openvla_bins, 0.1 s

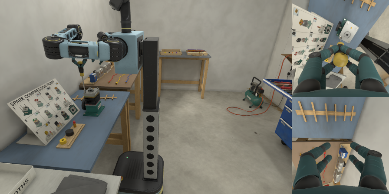R -427 -314 1508, -34 79 51, -94 -27 -21, 46, tips 18 -31 131, 19 31 131, -19 31 131, -19 -31 131. L -442 -216 1162, 1 91 41, 94 -15 32, 3, tips 19 7 129, 19 -11 131, -19 -7 129, -19 12 130. Base. Camera 667, 0 -91 -42

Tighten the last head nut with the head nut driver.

128 128 128 128 128 128 106 128 128 128 128 128 128 128 128 128 128 128 128 128 126 127 128 128 128 0 128 130 129 128 125 130 128 126 130 128 130 130 128 128 128
